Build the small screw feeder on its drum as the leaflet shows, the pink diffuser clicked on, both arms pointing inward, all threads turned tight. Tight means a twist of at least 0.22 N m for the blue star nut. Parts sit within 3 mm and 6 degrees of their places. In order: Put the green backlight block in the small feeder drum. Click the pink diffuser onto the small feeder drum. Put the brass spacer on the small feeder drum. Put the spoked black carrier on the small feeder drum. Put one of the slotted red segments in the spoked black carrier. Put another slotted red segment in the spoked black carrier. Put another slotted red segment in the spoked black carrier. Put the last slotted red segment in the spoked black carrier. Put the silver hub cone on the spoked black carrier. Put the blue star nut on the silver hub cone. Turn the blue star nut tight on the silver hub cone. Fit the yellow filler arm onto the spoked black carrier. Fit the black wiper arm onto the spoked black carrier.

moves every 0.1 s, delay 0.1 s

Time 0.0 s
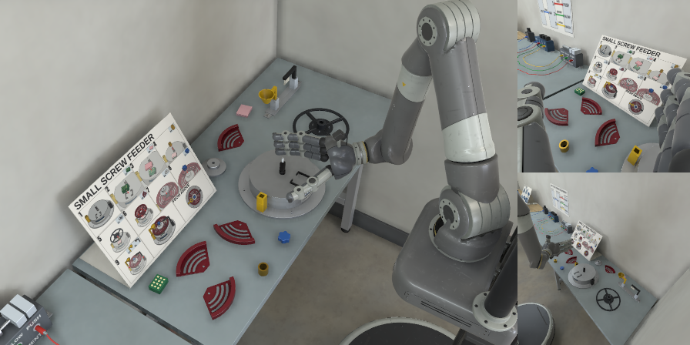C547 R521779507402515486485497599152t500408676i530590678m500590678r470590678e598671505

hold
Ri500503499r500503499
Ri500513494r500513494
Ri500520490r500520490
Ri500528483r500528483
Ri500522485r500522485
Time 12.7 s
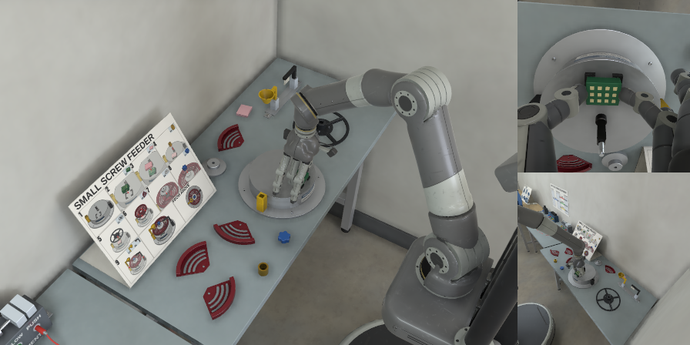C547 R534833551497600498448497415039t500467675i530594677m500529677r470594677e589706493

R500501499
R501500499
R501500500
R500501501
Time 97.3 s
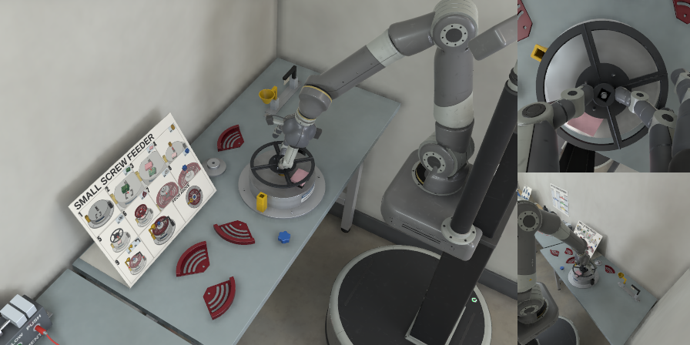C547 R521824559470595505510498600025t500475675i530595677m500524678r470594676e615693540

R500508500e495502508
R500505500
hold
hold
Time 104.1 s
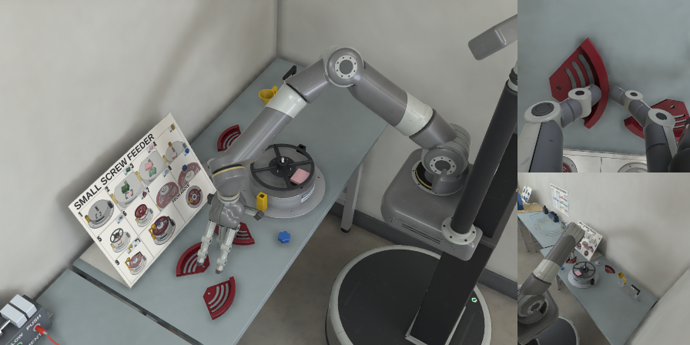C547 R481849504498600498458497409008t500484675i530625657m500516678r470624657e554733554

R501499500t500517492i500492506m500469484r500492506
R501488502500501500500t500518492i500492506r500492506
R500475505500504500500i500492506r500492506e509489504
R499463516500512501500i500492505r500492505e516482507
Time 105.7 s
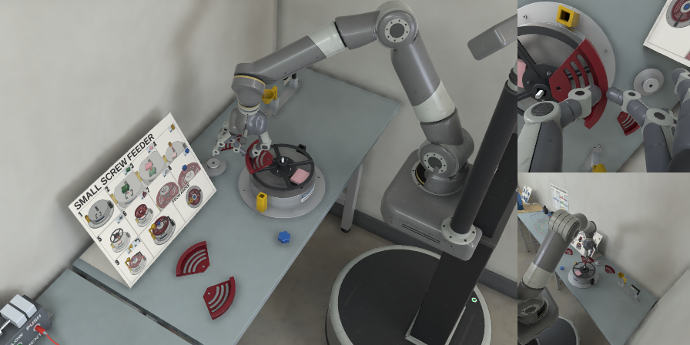C547 R495816562497600503404497528006t500485675i530595677m500513677r470594676e587707562

R509516522498516500500
R504512510499508500500
hold
hold
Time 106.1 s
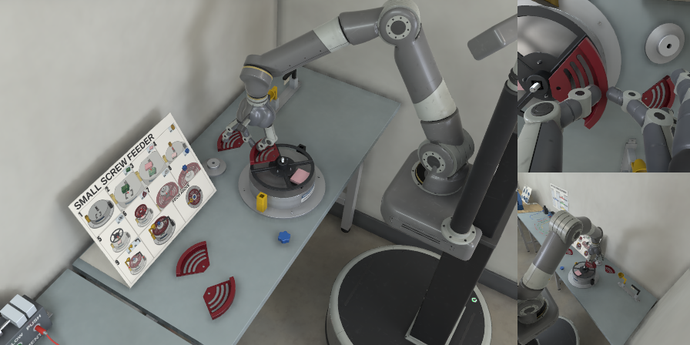C547 R500821572498600501416498554006t500485675i530595677m500513677r470594676e589707564

hold
R501505500500501499500
R502509500500502498500
R501510500
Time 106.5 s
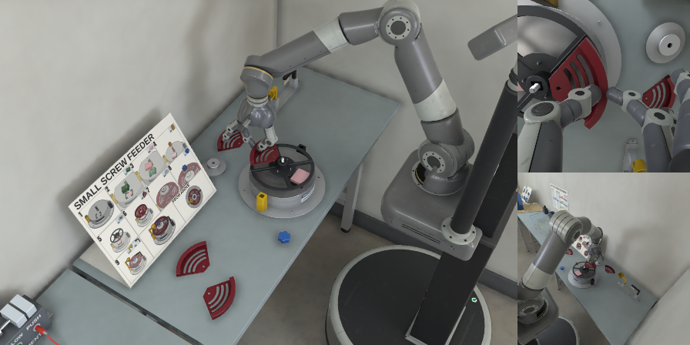C547 R500822572498600501416498554006t500485675i530595677m500513677r470594676e589707564

R500508500
R500508499
R500508499
R500505500
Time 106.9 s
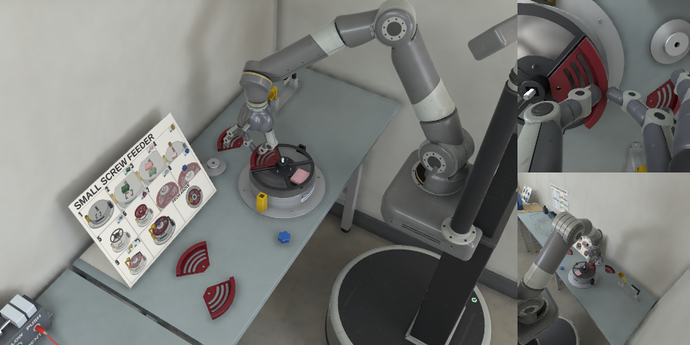C547 R500826572499600501417499555006t500485675i530595677m500513677r470594676e587708565

hold
hold
Rt500509496m500484493
Rt500501500m500499500
Rt500498500m500501500
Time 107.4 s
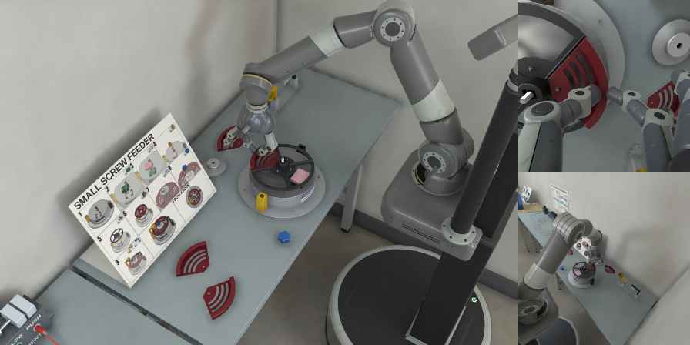C547 R500827572499600501416499555006t500484675i530595677m500513678r470594676e586709566

Rt500497500m500502500
Rt500496500m500503500
Ri500502499m500503500r500502499
Rt500497500i500504498r500504498
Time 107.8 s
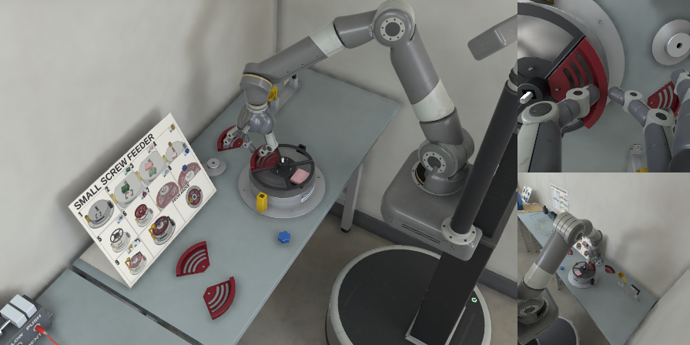C547 R500827572499600501416499555011t500482675i530595677m500516678r470594676e586709566

hold
Rt500498500
Rt500498500
hold
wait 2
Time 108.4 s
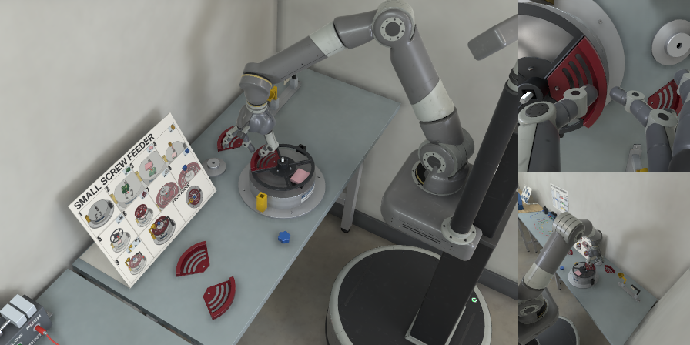C547 R500827572499600501416499555017t500479675i530598675m500518678r470598674e586709566

hold
R499494501500503500500
R497484503500507500500
R495481507500515500500t500500501i500512493m500501500r500511494
R492486511500525501500i500518489r500515492
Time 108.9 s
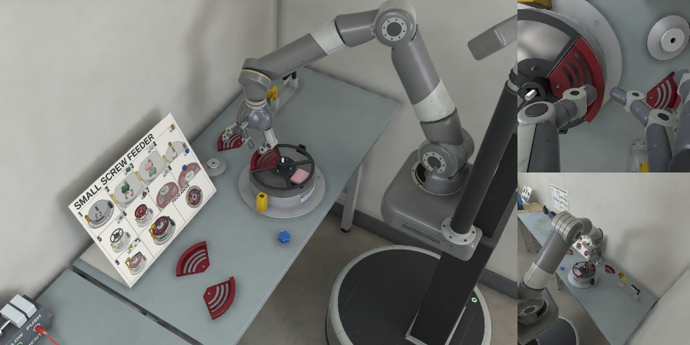C547 R499823573499600501421499562017t500478675i530598675m500519678r470598674e587708565

R490492515500531501500i500519488r500519488
R490495517500534501500i500514490m500501500e494504501
R490498518501536501500i500510492r500510493e493505502
R491500518501536502500r500507495
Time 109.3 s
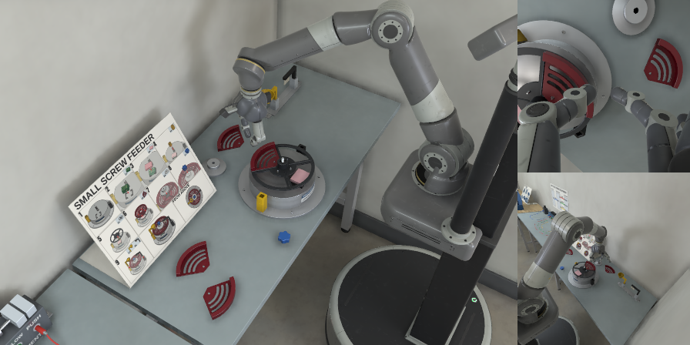C547 R495819580499600502460498592018t500478676i530619662m500520678r470617662e585709564

R491502518501536502500r500506496
R491503519501537502500i500502498
R491505519502536501500t500499500
R491506519502536501500
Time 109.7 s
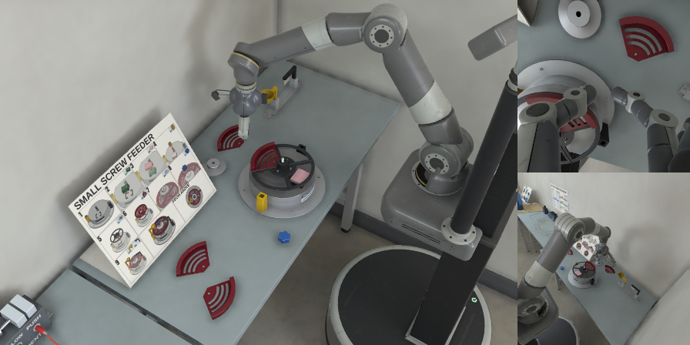C547 R491820588498600504517496598018t500478676i530624657m500520678r470624658e581711563

R491506519502536501500r500502498
R491507519502536501500
R490508519502536500500
R489509519502536499500e481517503
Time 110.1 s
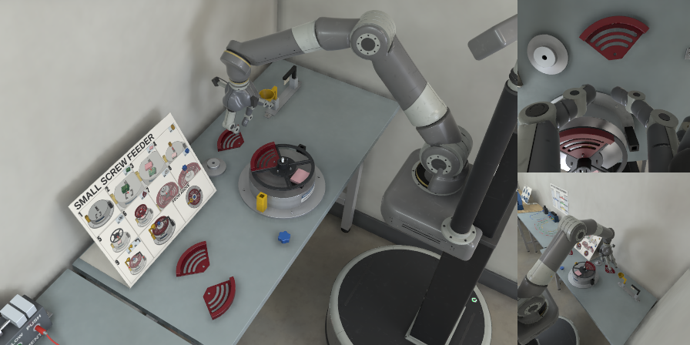C547 R487823597501600507568494573019t500477676i530625657m500520678r470623659e574716563

R488510519502536499500e480520505
R487510519501536499500
R486510518500536499500
R485510518500536499500
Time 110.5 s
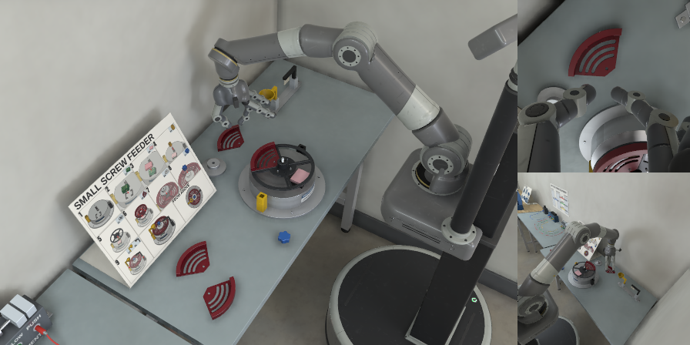C547 R481827605507600506597492525019t500477676i530625657m500520678r470623659e564725565

R484511517499535499500
R483513517498535500500
R484514514498531500500
R487514510498523500500
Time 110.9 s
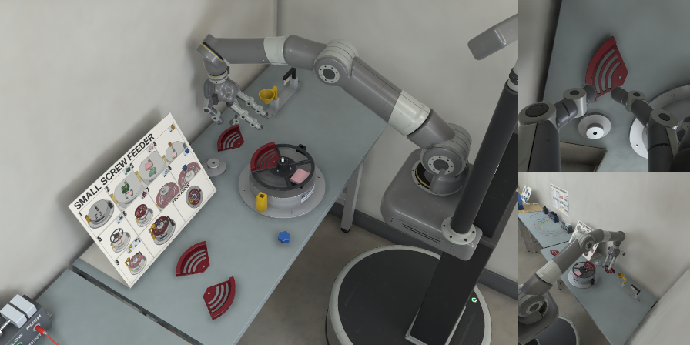C547 R474833613510599499595490470019t500477676i530625657m500520678r470623659e554741568

R492511506498514501500
R497505503500506501500
hold
hold
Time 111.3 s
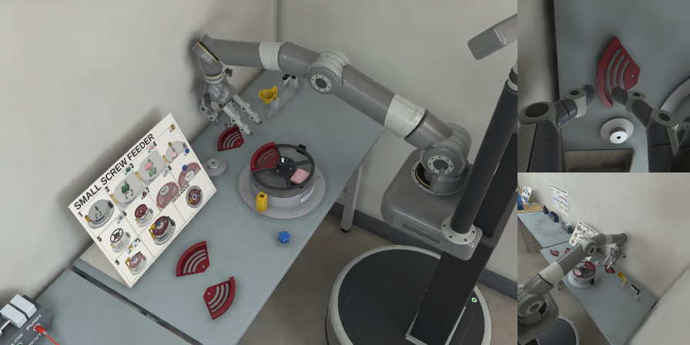C547 R471836615509599495588490453019t500477676i530625657m500520678r470623659e550751571

hold
R500510501
R500520501499501501500
R500526500
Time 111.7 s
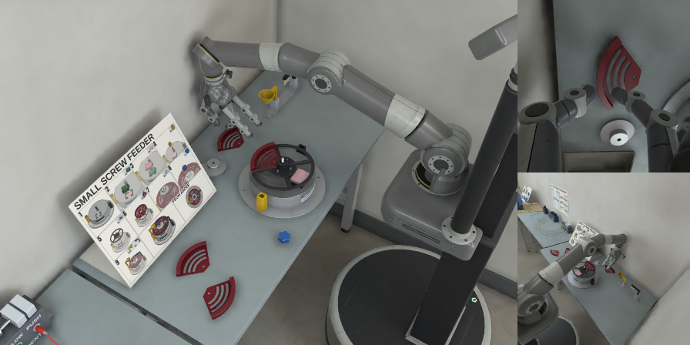C547 R471839615509599495588490453019t500477676i530625657m500520678r470623659e550751571

R501525501500501500500
R500519500
R500513500
R500505500
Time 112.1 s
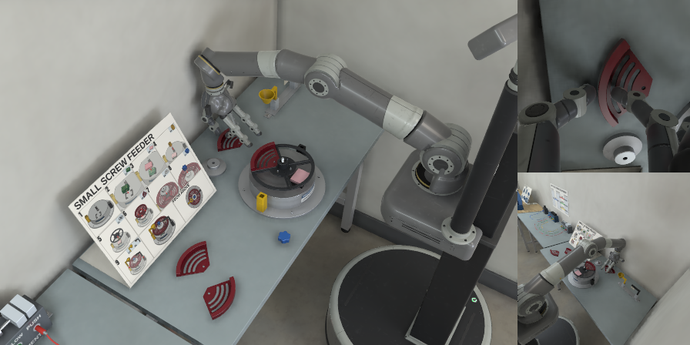C547 R471849615509599495587490452019t500478676i530625657m500520678r470623659e549756572

hold
hold
Rt500503501m500495500r500502498
hold
Rt500504501m500494500
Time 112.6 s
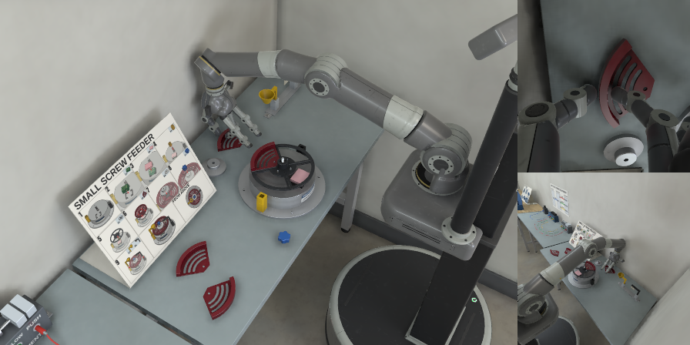C547 R471849615508600495587490452017t500479675i530625657m500519678r470623659e549755572

Rt500505500m500494500
Rt500505500m500494500
Rt500502499m500496498
Rt500506498i500495504m500489495r500500499
Rt500511495i500493506m500482491r500496503
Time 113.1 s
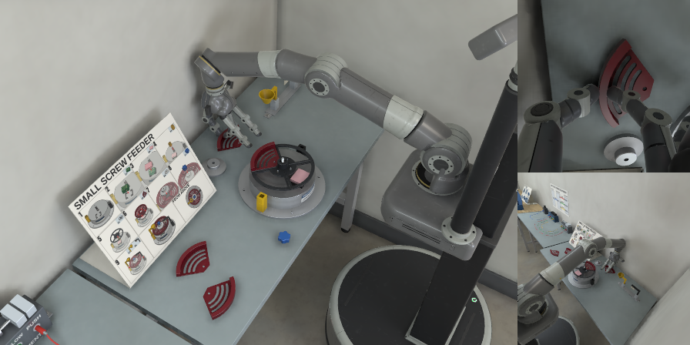C547 R471849615508600495587491452009t500482676i530625657m500514679r470622659e549755572

R502497499t500512495i500492506m500481491r500493506
R502485498499499500500t500512495i500492506r500493505
R504470493499495500500i500492506r500495503e510479498
R510460484498490501500i500492505r500496503
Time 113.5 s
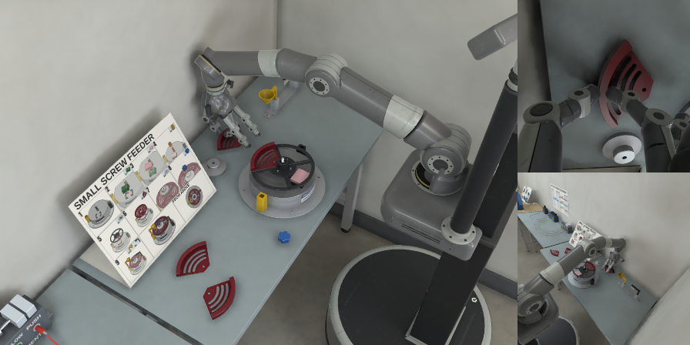C547 R471847615508600495588490453006t500483675i530616663m500513678r470613667e549753572

R516458474496484501500i500492505r500493504
R522461465494479501500i500492505r500493504
R525466459494475501500i500492505r500496502
R528470457494473500500i500492504r500495502
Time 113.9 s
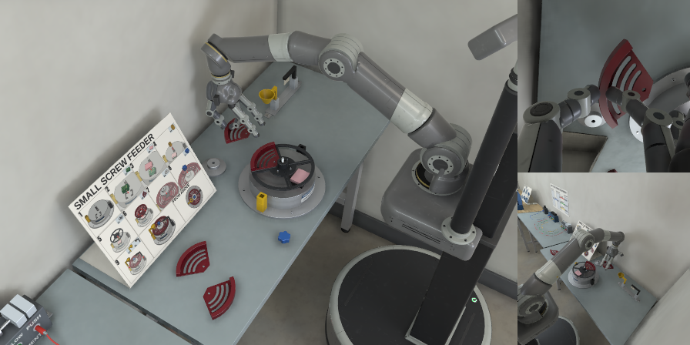C547 R478829604507599491596491475006t500483675i530607670m500513678r470605672e558734568

R529473455494471499500i500492504r500495503
R528477453496470498500i500493504r500494503
R528480450498470498500r500495502
R527484447500470499500
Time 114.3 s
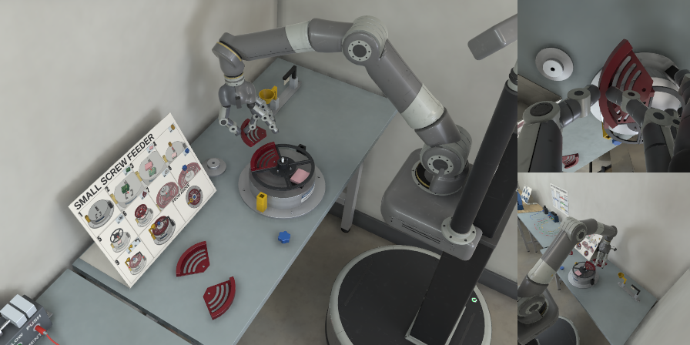C547 R490817584511599489598491519006t500483675i530597675m500513678r470600674e571717560

R525488446502470500500r500497501e526475478
R522493444503470501500
R520501445504470502500
R518509444504471503500
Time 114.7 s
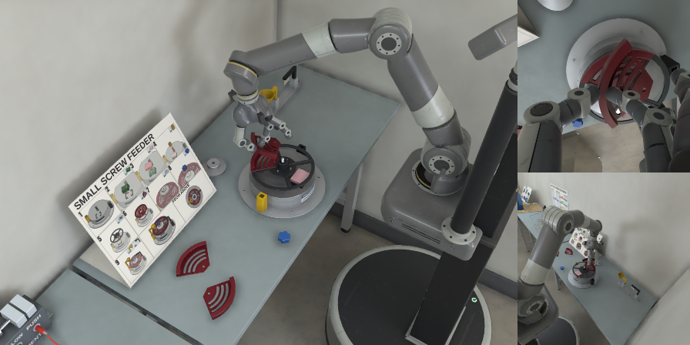C547 R502812560513599498579491561006t500483675i530595677m500513678r470595676e583706550

R514515454503477503500
R508520472502486502500
R503518488501493501500
R501509496
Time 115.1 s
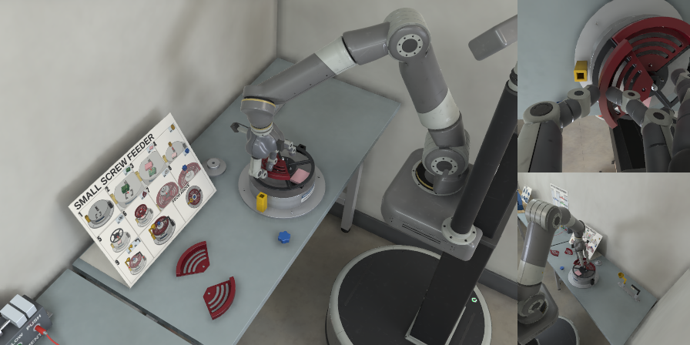C547 R508819541508599508554489584006t500483675i530595677m500513678r470595676e588701542

hold
hold
hold
R499504499500499500500
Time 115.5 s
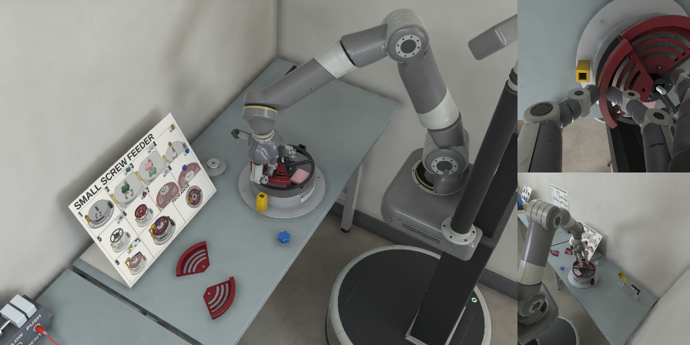C547 R508821540508599508552489585006t500483675i530595677m500513678r470595676e587702542

R499508498500498499500
R499509499
R499509500
R501508500
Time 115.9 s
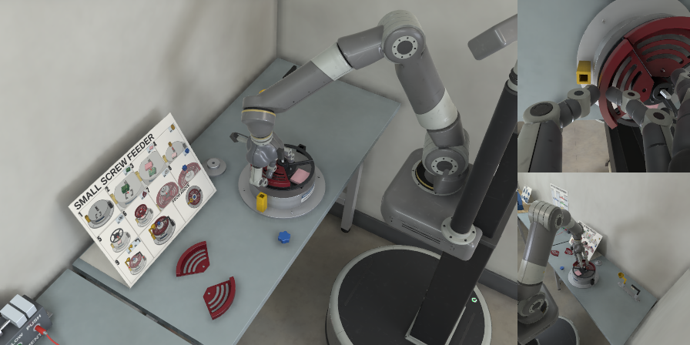C547 R508823540508599508550489586006t500483675i530595677m500513678r470595676e585703542

R501507500
R500504500
hold
hold
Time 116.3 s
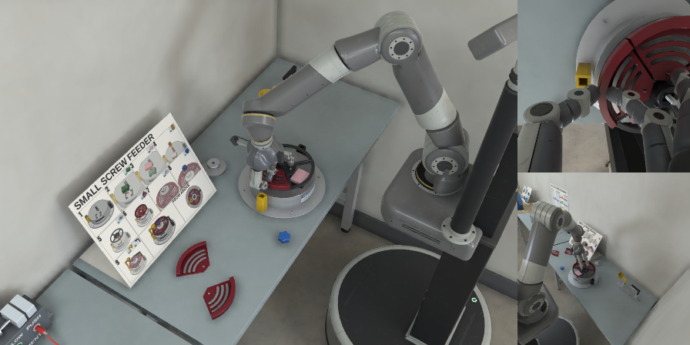C547 R508827540508599508550489586006t500483675i530595677m500513678r470595676e584704542

R500500500t500509497m500486495
Rt500503499m500495498
Rt500499500m500501500
Rt500498500m500502500
Rt500497500m500503500
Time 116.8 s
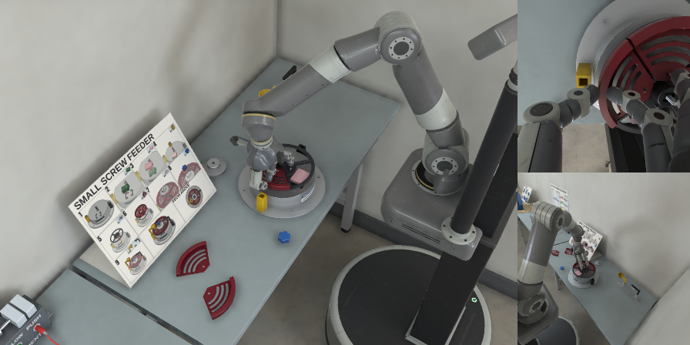C547 R508827540508599508550489586008t500482676i530595677m500514678r470595676e584704542

Rt500496500m500503500
hold
Rt500499500i500512493m500503500r500512494
Ri500517491m500503500r500517491
